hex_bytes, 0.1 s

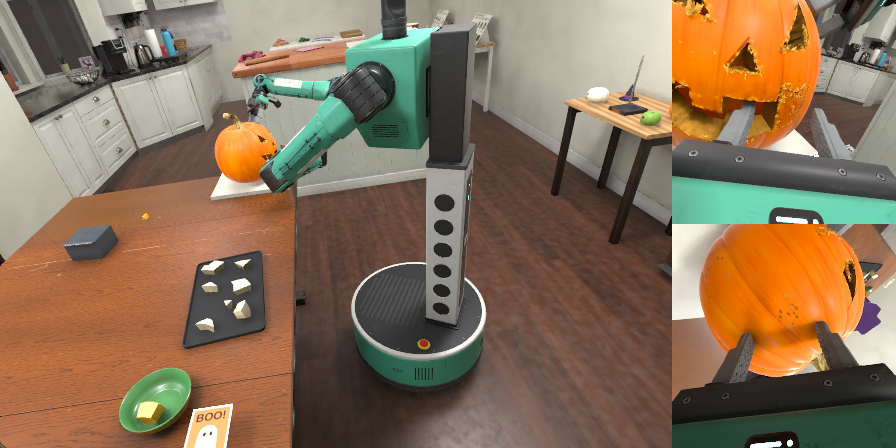R -430 487 1659, -21 64 -74, 69 -44 -57, 70. L -330 590 1577, -87 -6 48, 49 -6 87, 62. Base. Camera 1489, -7 54 84, 99 12 0

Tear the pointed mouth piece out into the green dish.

8008008008008008005D17FC7FE84D8008008006F7800800800
